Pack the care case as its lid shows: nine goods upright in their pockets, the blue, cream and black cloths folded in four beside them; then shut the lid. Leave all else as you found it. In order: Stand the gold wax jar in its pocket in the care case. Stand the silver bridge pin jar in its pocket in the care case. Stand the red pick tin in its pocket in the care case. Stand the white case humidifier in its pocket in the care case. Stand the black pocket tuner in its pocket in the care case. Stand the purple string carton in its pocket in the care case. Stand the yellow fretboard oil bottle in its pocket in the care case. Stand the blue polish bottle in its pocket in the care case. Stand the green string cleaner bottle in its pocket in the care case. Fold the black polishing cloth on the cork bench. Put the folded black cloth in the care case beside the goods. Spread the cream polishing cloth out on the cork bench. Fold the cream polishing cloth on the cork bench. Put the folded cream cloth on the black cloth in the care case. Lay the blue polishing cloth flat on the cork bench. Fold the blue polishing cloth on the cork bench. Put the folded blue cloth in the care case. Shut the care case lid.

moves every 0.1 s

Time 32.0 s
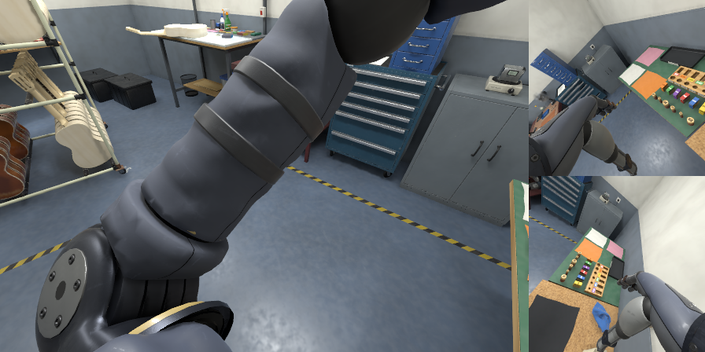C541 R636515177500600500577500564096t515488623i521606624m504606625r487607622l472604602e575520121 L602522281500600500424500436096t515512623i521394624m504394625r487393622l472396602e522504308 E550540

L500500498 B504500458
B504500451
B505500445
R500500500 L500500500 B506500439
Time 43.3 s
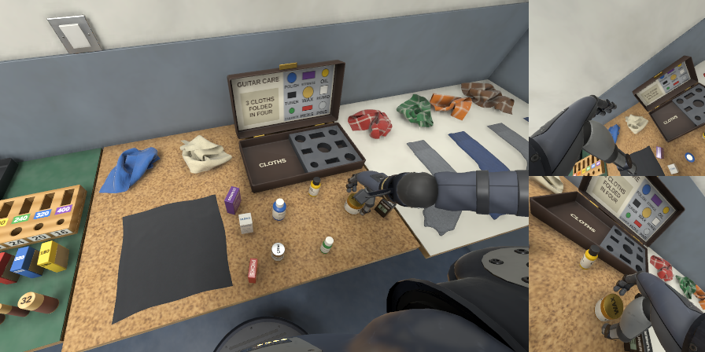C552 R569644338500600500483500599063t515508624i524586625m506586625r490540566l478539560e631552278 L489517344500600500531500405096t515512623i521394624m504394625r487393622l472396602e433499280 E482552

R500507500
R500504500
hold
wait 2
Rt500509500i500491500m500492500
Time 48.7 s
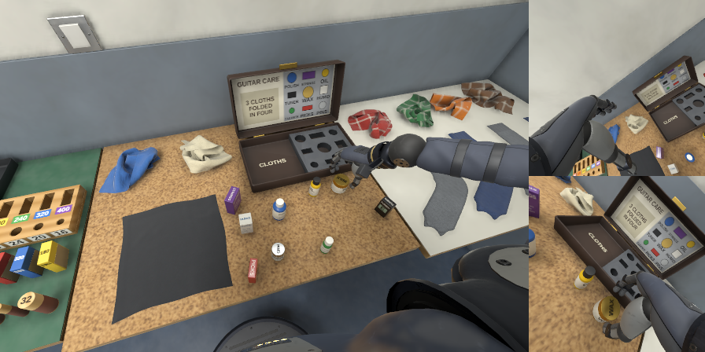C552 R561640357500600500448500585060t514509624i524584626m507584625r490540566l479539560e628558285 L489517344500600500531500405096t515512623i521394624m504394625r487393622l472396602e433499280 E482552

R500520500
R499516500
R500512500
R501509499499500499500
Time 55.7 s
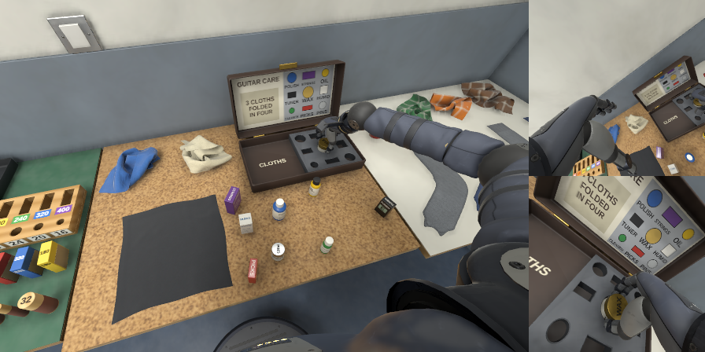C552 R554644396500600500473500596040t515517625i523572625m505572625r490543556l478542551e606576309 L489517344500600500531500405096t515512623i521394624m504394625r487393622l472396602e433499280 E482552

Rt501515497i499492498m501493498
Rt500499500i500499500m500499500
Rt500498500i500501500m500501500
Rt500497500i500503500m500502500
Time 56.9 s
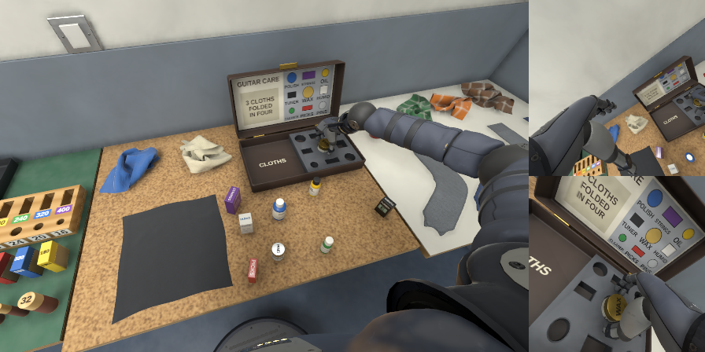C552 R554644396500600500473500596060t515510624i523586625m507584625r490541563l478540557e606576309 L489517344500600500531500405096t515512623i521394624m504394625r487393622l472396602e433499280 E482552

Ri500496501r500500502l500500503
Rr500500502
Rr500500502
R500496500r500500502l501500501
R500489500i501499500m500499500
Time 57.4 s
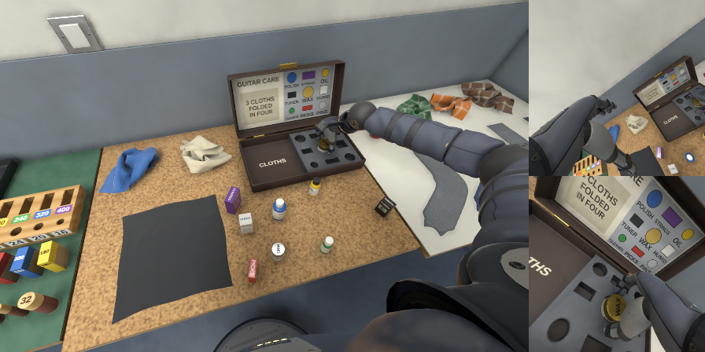C552 R554643396500600500473500596059t515510624i523583626m507585625r490541566l479539560e607576309 L489517344500600500531500405096t515512623i521394624m504394625r487393622l472396602e433499280 E482552

R500480500
R500471499
R498467496
R494468489
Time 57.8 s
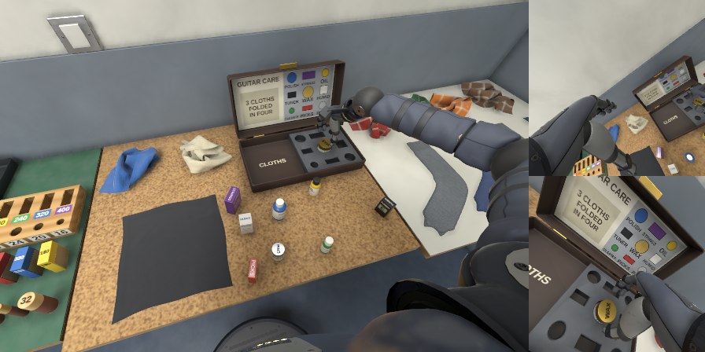C552 R554631395500600500473500596059t515510624i524583626m507584625r490541566l479539560e609572308 L489517344500600500531500405096t515512623i521394624m504394625r487393622l472396602e433499280 E482552

R492477484500497500500
R491487483500492500500e509490494
R490495479499487500500t500501500m500499500
R487498472499484500500
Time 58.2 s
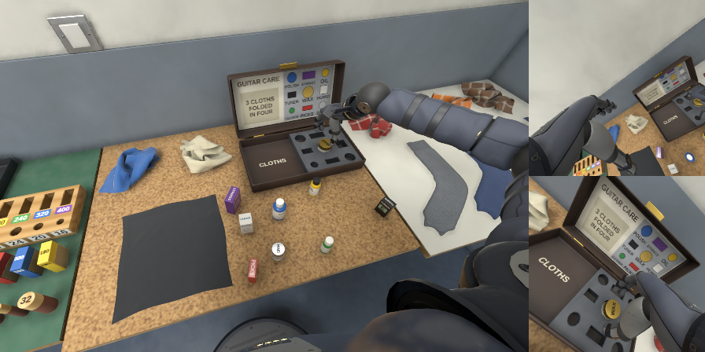C552 R549626386500600500460500592058t515510624i524583626m507584625r490541566l479539560e613568306 L489517344500600500531500405096t515512623i521394624m504394625r487393622l472396602e433499280 E482552

R484500466500482500500
R483500463500482500500
R482500461499482500500
R481500461499483500500
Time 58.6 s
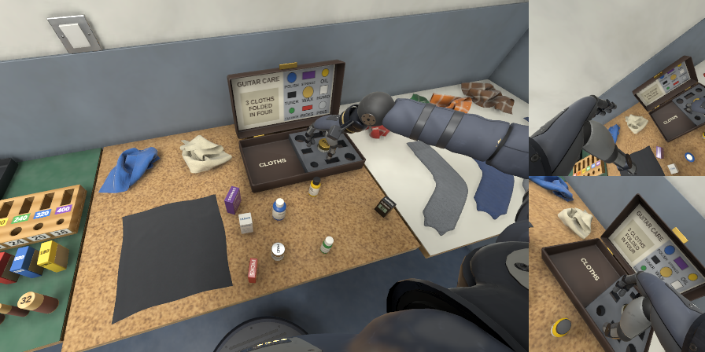C552 R542626370501600500437500578058t515510624i524583626m507583625r490541566l479539560e617566301 L489517344500600500531500405096t515512623i521394624m504394625r487393622l472396602e433499280 E482552

R481500461500483501500
R482500462500482501500
R482500461499482500500t500503500i499499500m500499500
R481500461499482500500t501508500i499497500m500496500r500500498l500500498
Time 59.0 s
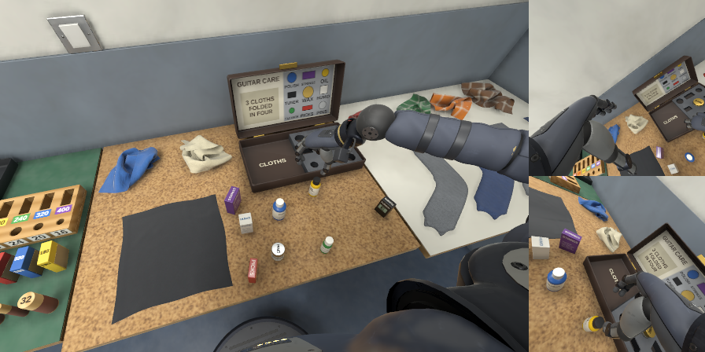C552 R535626356500600500421500562057t515511624i524583626m507583625r490541566l479539560e620565297 L489517344500600500531500405096t515512623i521394624m504394625r487393622l472396602e433499280 E482552

R481500461499482500500t500502500i500499500m500499500r500499500l500500499
R481500462499483500500t500498500l500499500
R482500462500483500500t500497500r500500501l500500501
R482500462500482501500t500498500
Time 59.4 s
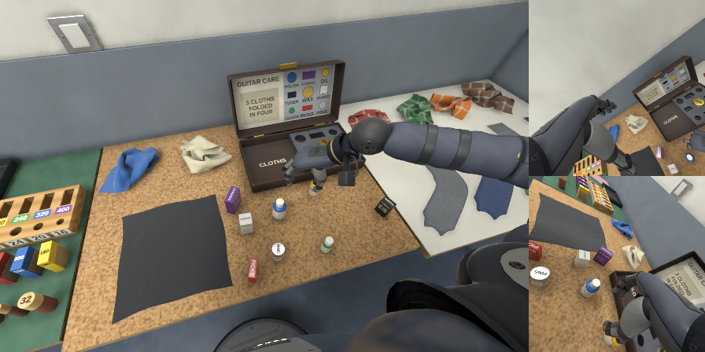C552 R526626338501600500407500536054t515512625i524582626m507582625r490540566l479539559e620565297 L489517344500600500531500405096t515512623i521394624m504394625r487393622l472396602e433499280 E482552

R482500462499482501500
R481500461499483500500
R483500466500483500500e493502508
R487500474500482500500
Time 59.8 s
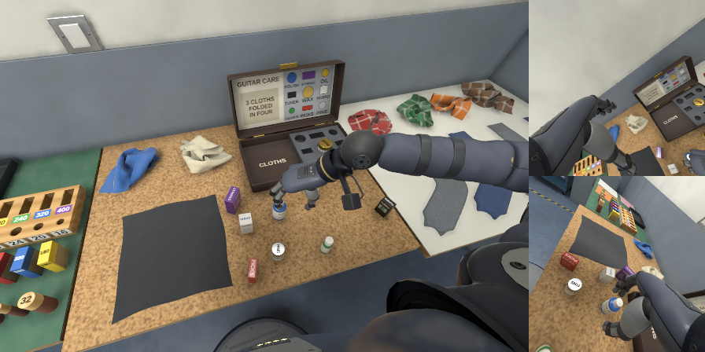C552 R519626323500600500401500511054t515512625i524582626m507582625r490540566l479539560e619567299 L489517344500600500531500405096t515512623i521394624m504394625r487393622l472396602e433499280 E482552

R490500480500485500500i500499500m500499500
R490503478499490500500
R489506476499494500500
R489509475500495500500
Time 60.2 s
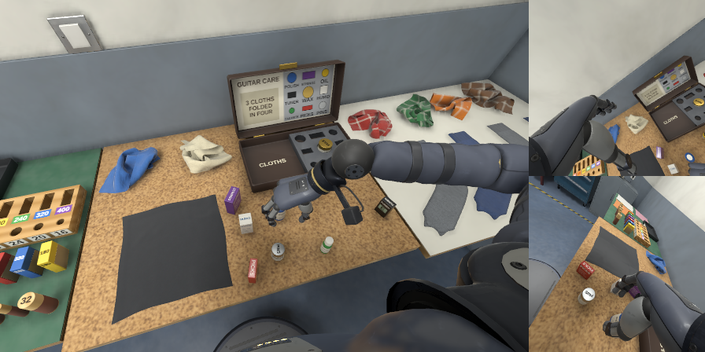C552 R514628313500600500400500497054t515512625i524581626m507581625r490540566l479539560e616569301 L489517344500600500531500405096t515512623i521394624m504394625r487393622l472396602e433499280 E482552

R489512476500495500500t500501500
R489515477500494500500
R491514480500494500500
R493511484500495500500
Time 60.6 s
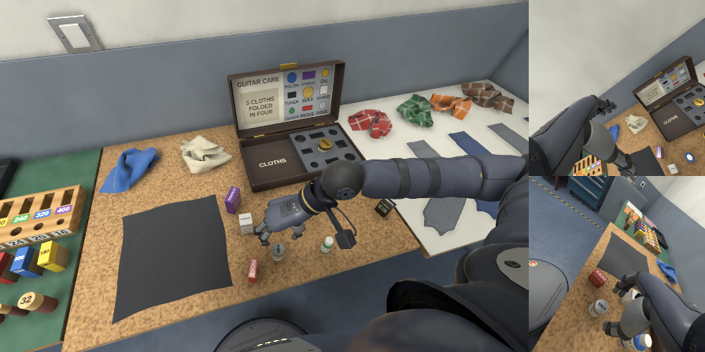C552 R510633304500600500401500488053t515513625i524581626m507581625r490540566l479539560e613574303 L489517344500600500531500405096t515512623i521394624m504394625r487393622l472396602e433499280 E482552

R496506490
R498503495
hold
hold
hold
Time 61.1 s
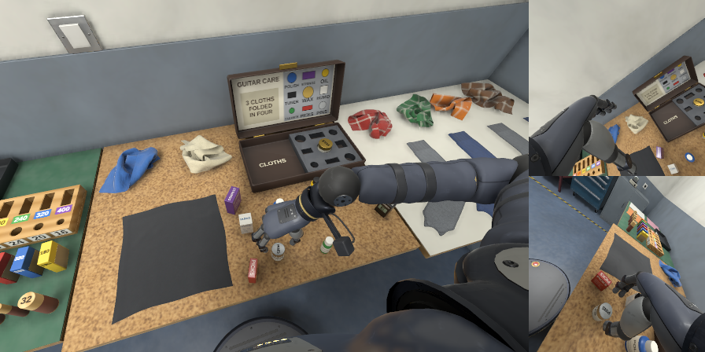C552 R509635302500600500401500487053t515513625i524581626m507581625r490540566l479539560e611576304 L489517344500600500531500405096t515512623i521394624m504394625r487393622l472396602e433499280 E482552

R500504501t500503500i500499500m500499500
R501510500500499501500t500508499i499496499m500496499r500500499l500500499
R501516500t500502500i500499500m500499500r499500500l501500500
R501519500t501511498i499494499m500494499r500500498l500500499
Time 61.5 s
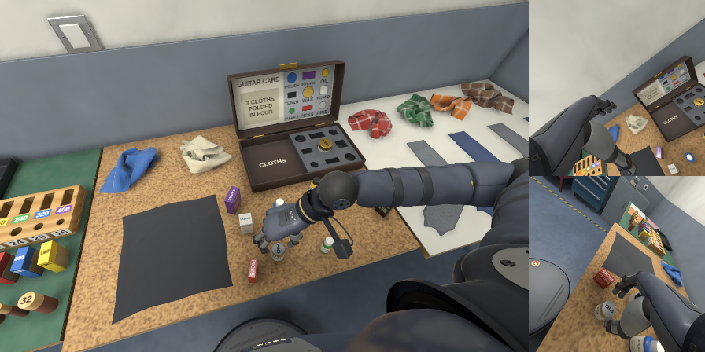C552 R510640302500600500401500486046t515517624i524579625m507579625r490540566l479539559e612577303 L489517344500600500531500405096t515512623i521394624m504394625r487393622l472396602e433499280 E482552

R500519500t500499500i500499500m500499500r500500501l500500501
R500517500
R499513500m500501501r500500501
R499510499
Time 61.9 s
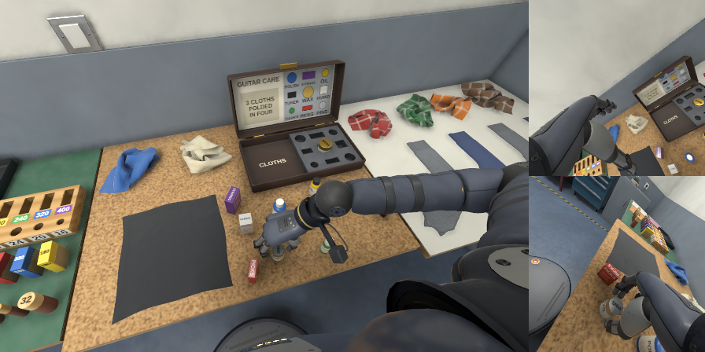C552 R510646302500600500401500486045t515517624i523577625m507577625r490540566l478539560e611580303 L489517344500600500531500405096t515512623i521394624m504394625r487393622l472396602e433499280 E482552

hold
Rt500499500
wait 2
R500500500t500505500i500496500m500495500
hold
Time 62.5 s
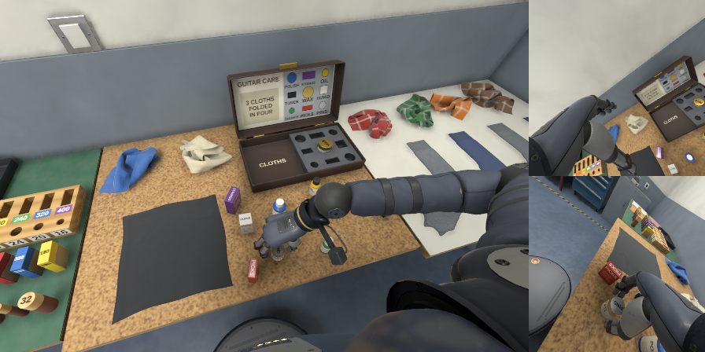C552 R510647302500600500401500486044t515517624i523576625m507576625r490540566l478539560e610581303 L489517344500600500531500405096t515512623i521394624m504394625r487393622l472396602e433499280 E482552

Ri500496500m500495500
Rt500504500i500496500m500495500
Ri500496500m500495500
Rt500503500i500496500m500495500
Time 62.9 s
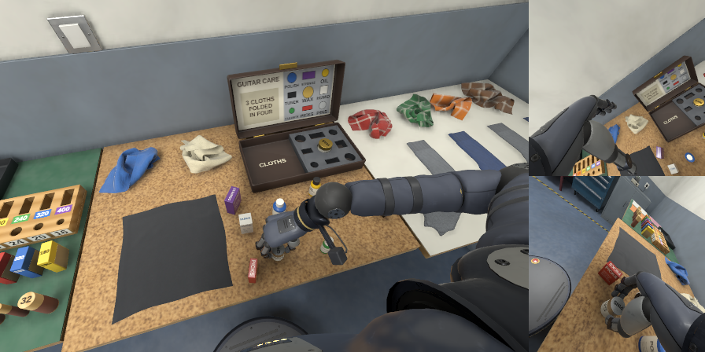C552 R510647302500600500401500486032t515523624i523571625m506569625r490540566l478539560e610581303 L489517344500600500531500405096t515512623i521394624m504394625r487393622l472396602e433499280 E482552

Rt500504500i500496500m500495500
Rt500499500i500496500m500500499
Ri500496500
Rt500501500i500501500m500498499
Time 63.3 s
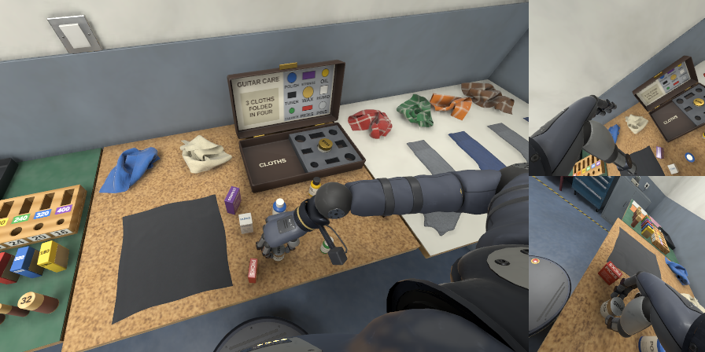C552 R510647302500600500401500486031t515522624i523567625m507568625r490540566l478539560e610581303 L489517344500600500531500405096t515512623i521394624m504394625r487393622l472396602e433499280 E482552

Rt501513498i500497499m500493499r500500499l500500498
Rt502521495i499494498m499490497r500500497l501500497
Ri499492498
Rt501518495i499491498m499490496r500500497l501501497
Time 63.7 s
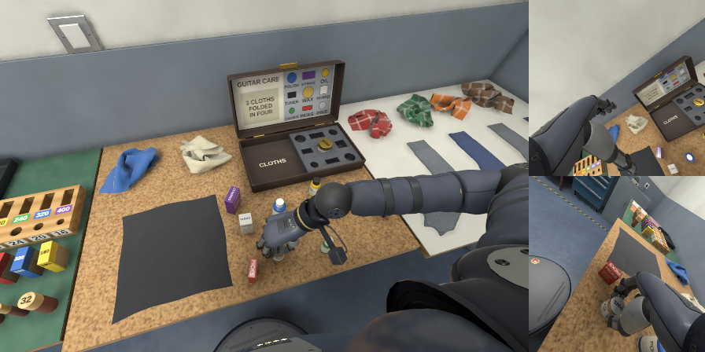C552 R510647302500600500401500486027t516525624i523567625m506567625r490540564l479539557e610581303 L489517344500600500531500405096t515512623i521394624m504394625r487393622l472396602e433499280 E482552

Rm500489496r500500497
Rt501518495l500500498
Rt501519495r500500497l500500498
R500497500t501520494i499491497l500500498
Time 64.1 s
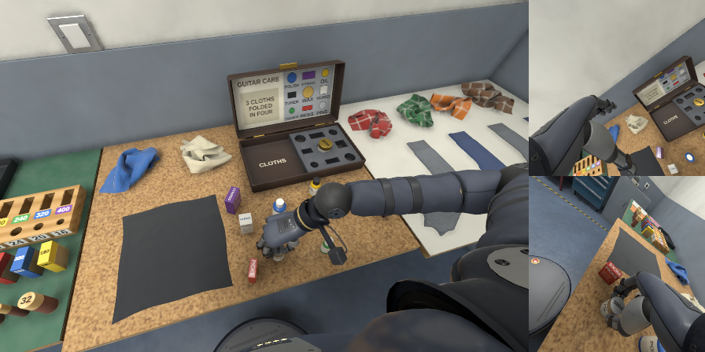C552 R510647302500600500401500486027t516525624i524566625m506566625r490540561l479540555e610581303 L489517344500600500531500405096t515512623i521394624m504394625r487393622l472396602e433499280 E482552

R500491500t501521494r500501497l500501498
R500483500m500488496r500501497l500501498
R500476500i498490498l500501498
R501473501t501522494r500501498
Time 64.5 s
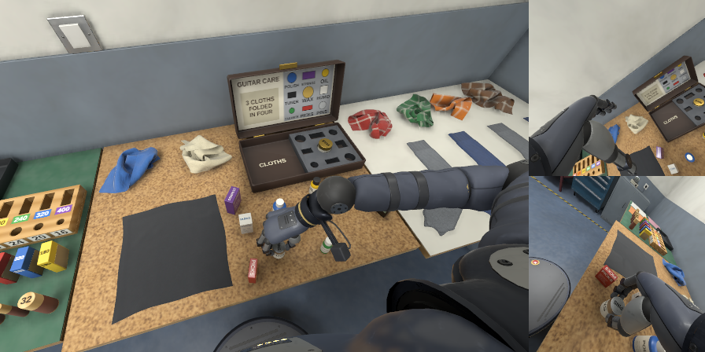C552 R510641302499600500401500486026t516525624i524566625m507566625r490541557l478541552e611578303 L489517344500600500531500405096t515512623i521394624m504394625r487393622l472396602e433499280 E482552

R504472503i498490497l500501499
R511475509500503500500t501523493m499487495r499501499
R520480518499507500500t501524493i499489497r499502499
R528484524499511500500
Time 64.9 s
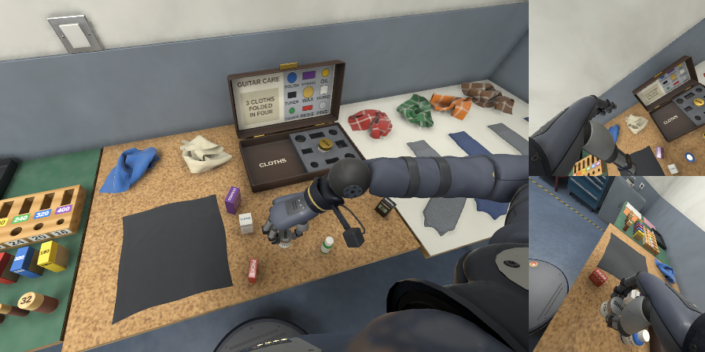C552 R515630306500600500400500491026t515525624i523566625m507566625r490542556l478542551e616571300 L489517344500600500531500405096t515512623i521394624m504394625r487393622l472396602e433499280 E482552

R532485527500512500500i499489497
R533486529500511500500t501525492m499486494
R532488530500509500500
R531491532500509500500
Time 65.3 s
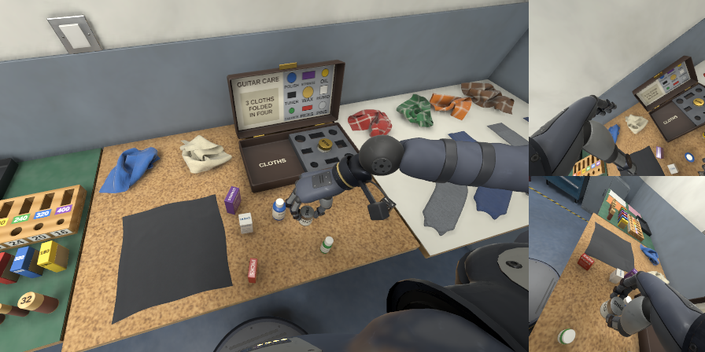C552 R528624318499600500400499507026t515525624i524566625m506566625r490543556l478542551e625561290 L489517344500600500531500405096t515512623i521394624m504394625r487393622l472396602e433499280 E482552

R530494534500510499500
R528497536500511499500
R527500537500512500500
R526501538500512500500
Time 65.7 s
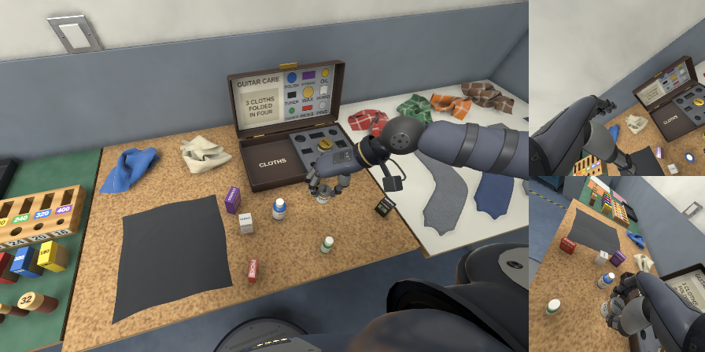C552 R540623333499600499403499523026t515525624i524566625m506566625r490543556l478542551e627557286 L489517344500600500531500405096t515512623i521394624m504394625r487393622l472396602e433499280 E482552

R525502538500511500500
R525503538500510500500
R525503538501510499500
R525502538501510499500
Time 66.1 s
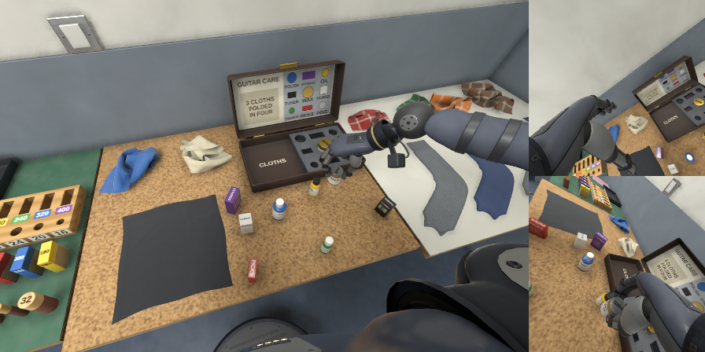C552 R552624350499600499407500538026t515525624i524566625m506566625r490543556l478542551e627557287 L489517344500600500531500405096t515512623i521394624m504394625r487393622l472396602e433499280 E482552

R525502537500510500500
R525503537500510500500
R525502538501510499500
R525502538501510499500e493505512
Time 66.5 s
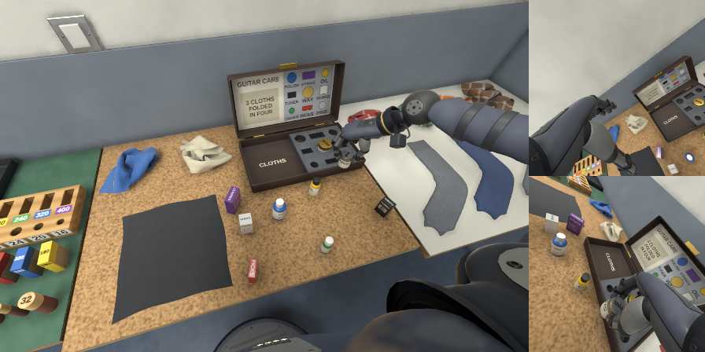C552 R562625366499600500414500551026t515525624i524566625m506566625r490543556l478542551e625560290 L489517344500600500531500405096t515512623i521394624m504394625r487393622l472396602e433499280 E482552

R525502538500510500500e491504515
R522503534500510500500
R518504527500509500500
R513507519501506499500
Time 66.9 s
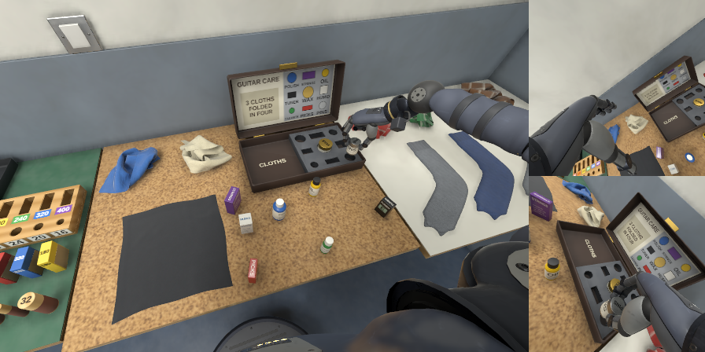C552 R572626380499600499422500563026t515525624i524566625m506566625r490543556l478542551e621562296 L489517344500600500531500405096t515512623i521394624m504394625r487393622l472396602e433499280 E482552

R508512513
R504517507
R502520503
R501518500
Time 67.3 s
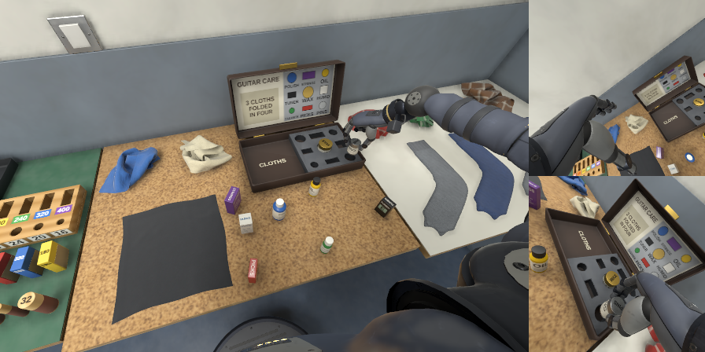C552 R574633384500600500423500564026t515525624i524566625m506566625r490543556l478542551e619565298 L489517344500600500531500405096t515512623i521394624m504394625r487393622l472396602e433499280 E482552

R500514499
R500508499
hold
hold
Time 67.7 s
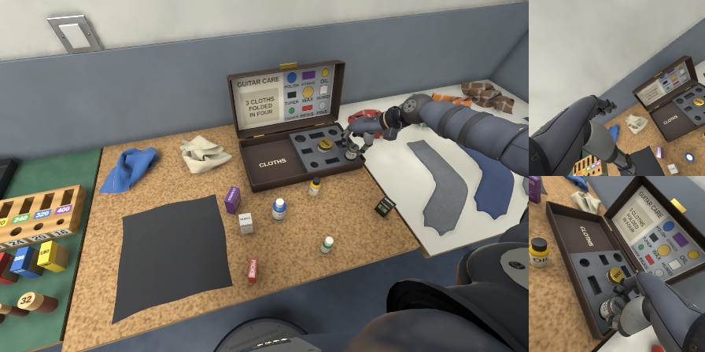C552 R574637384500600500423500564026t515525624i524566625m506566625r490543556l478542551e619567299 L489517344500600500531500405096t515512623i521394624m504394625r487393622l472396602e433499280 E482552

hold
R500500500
hold
R500500501
R500501501
R500501501
R500502500t502525492i498488496
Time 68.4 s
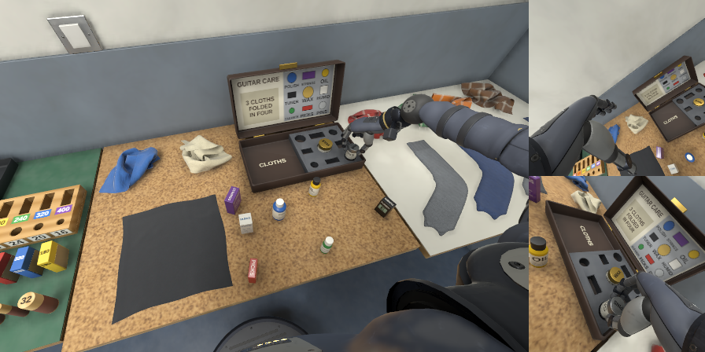C552 R575638384500600500423500564026t515525624i524566625m506566625r490543556l478542551e618567299 L489517344500600500531500405096t515512623i521394624m504394625r487393622l472396602e433499280 E482552

R500504500
R500506499
R500507499
R500507500
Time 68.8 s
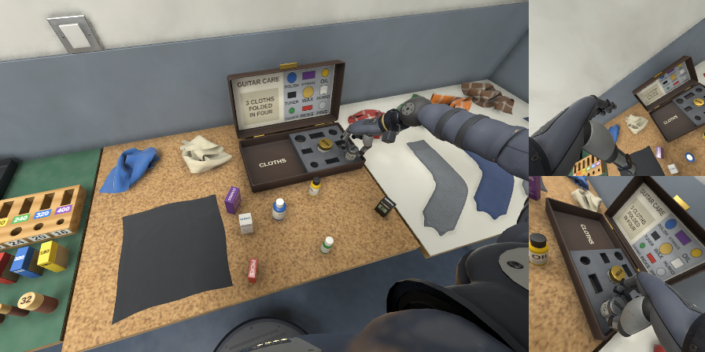C552 R575640384500600500423500564026t515525624i524565625m506566625r490543556l478542551e618568299 L489517344500600500531500405096t515512623i521394624m504394625r487393622l472396602e433499280 E482552

R500507500
R500507500
R500507500
R499506500
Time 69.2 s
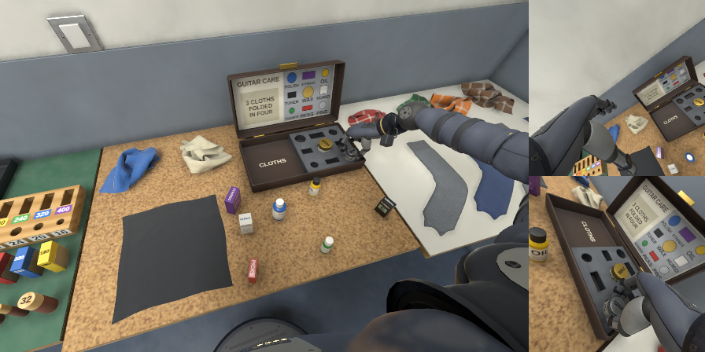C552 R575643384500600500423500564026t515525624i524565625m506566625r490543556l478542551e617569300 L489517344500600500531500405096t515512623i521394624m504394625r487393622l472396602e433499280 E482552

hold
R500501499
hold
hold
Rt502519495i498491498m500489496
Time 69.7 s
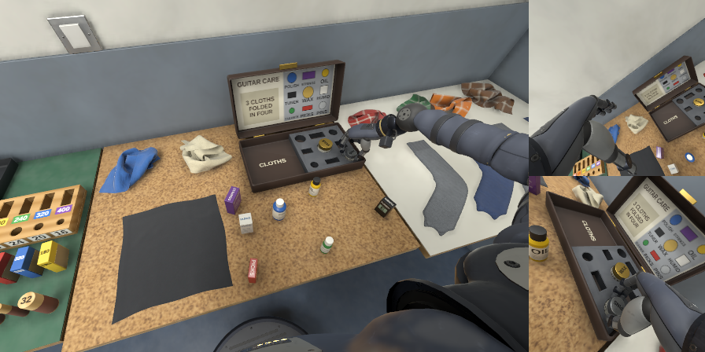C552 R575644384500600500423500564026t515525624i524565625m506566625r490543556l478542551e617570300 L489517344500600500531500405096t515512623i521394624m504394625r487393622l472396602e433499280 E482552

Rt501507499i499497499m500496499
Rt500499500i500501500m500501500
R500501500t500498500i500502500m500502500
Rt500497500i500503500m500503500
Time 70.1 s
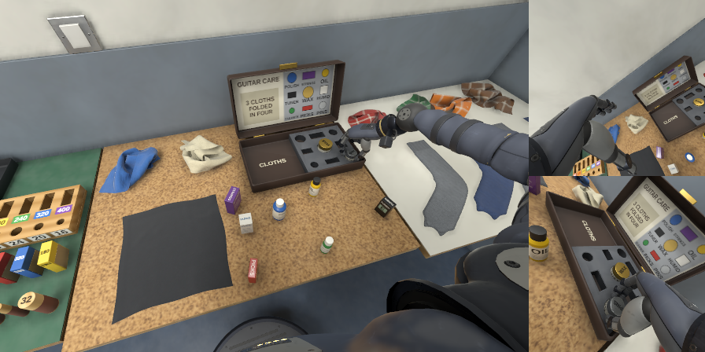C552 R575644384500600500423500564030t515523624i524568625m506568625r490543556l478542551e617570300 L489517344500600500531500405096t515512623i521394624m504394625r487393622l472396602e433499280 E482552

Rt500496500i500504500m500504500
Rt500493500i500508500m500508500r500498504l501498503
Ri500506500m500508500l500499503
Rt499495500i500505500m500507500r500498507l500499504
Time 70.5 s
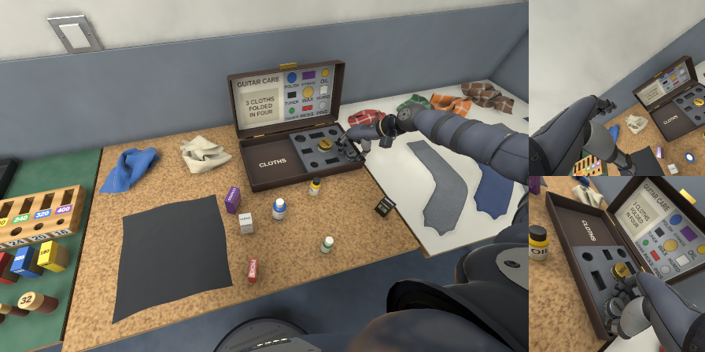C552 R575644384500600500423500564041t515518624i524574625m506575625r490541559l478541553e617570300 L489517344500600500531500405096t515512623i521394624m504394625r487393622l472396602e433499280 E482552

Rt499496500i500503500m500505500r500500504l500499502
Rr500500502l501498504
Rm500501500r500500502
Rt500499500m500499500r500499504l501499504
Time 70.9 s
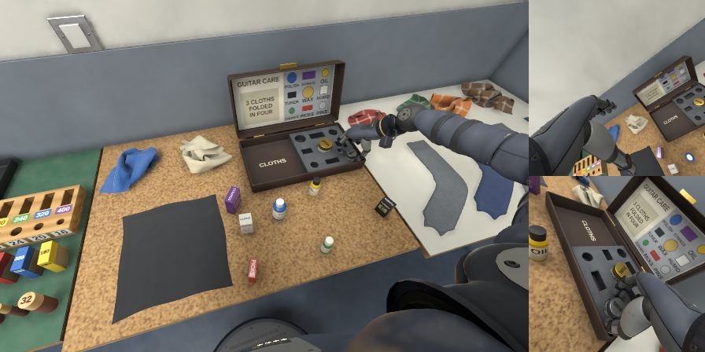C552 R575644384500600500423500564045t515517624i524576625m506579625r490541563l478539558e617570300 L489517344500600500531500405096t515512623i521394624m504394625r487393622l472396602e433499280 E482552

Rt501504500i500498500r500499503l501500502
Rt501511499i500495500m500495500r500500499l500501499
R500499500t501516498i499492499m500493499r500500497l501500497
R500494500i499493499m500493499l501500497
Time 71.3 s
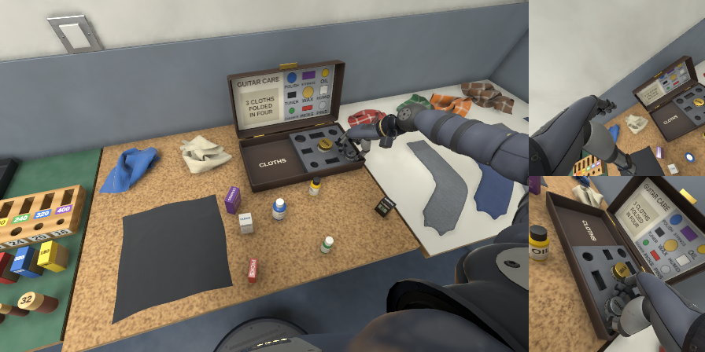C552 R575644384500600500423500564030t515527623i523571625m506573624r490540563l479539557e617570300 L489517344500600500531500405096t515512623i521394624m504394625r487393622l472396602e433499280 E482552

R499485501t500492501i500503501m500501501r500500502l500500502
R499475501500501500500t500488501i501505501m500503501r500500502l500500502
R499474500t500488501i501505501m500503501r500500502
R500485500t500496500i500502500r500500501l500500501
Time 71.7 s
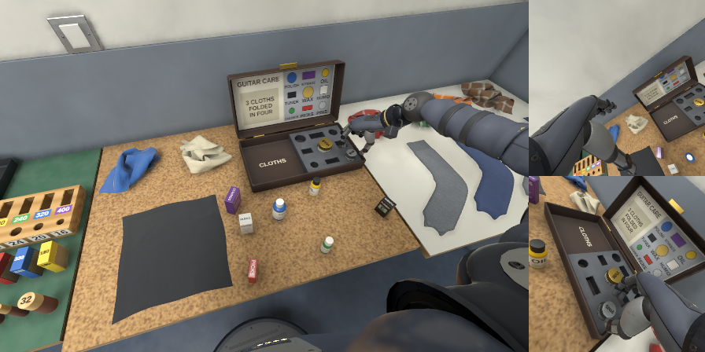C552 R574635384500600500424500565044t515516624i524576626m506575626r490540565l479539559e619566299 L489517344500600500531500405096t515512623i521394624m504394625r487393622l472396602e433499280 E482552

Rt500501500
hold
R500498500
R500492500
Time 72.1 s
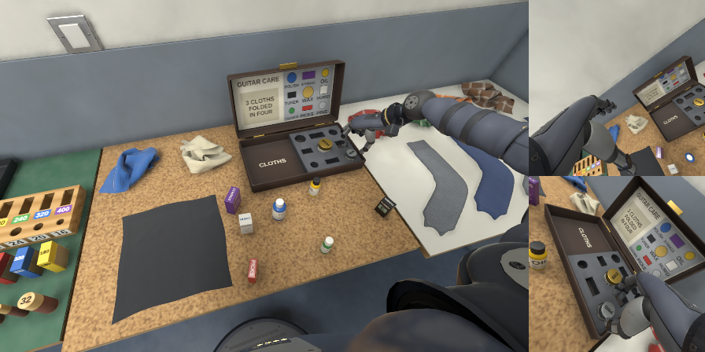C553 R574634384500600499424500565043t515518624i524576626m506576626r490540566l478539560e619566298 L489517344500600500531500405096t515512623i521394624m504394625r487393622l472396602e433499280 E482552

R498485498
R494481492500498500500
R489483483500496500500
R481489472500494500500
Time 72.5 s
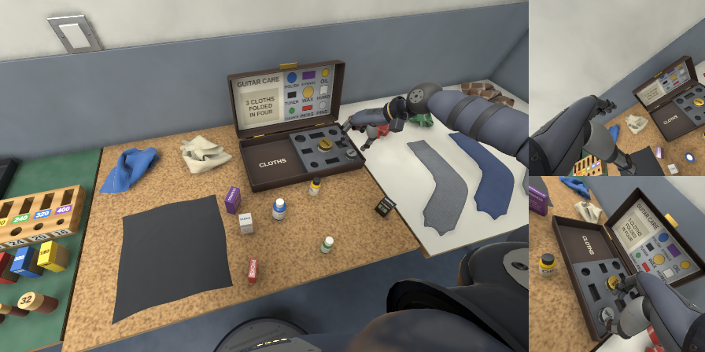C552 R571627379500600500422500562043t515518624i523576626m506576626r490540566l478539560e621563296 L489517344500600500531500405096t515512623i521394624m504394625r487393622l472396602e433499280 E482552

R474496463500492500500i500499500
R471499458500491500500
R471500458500491500500
R471499459500491501500
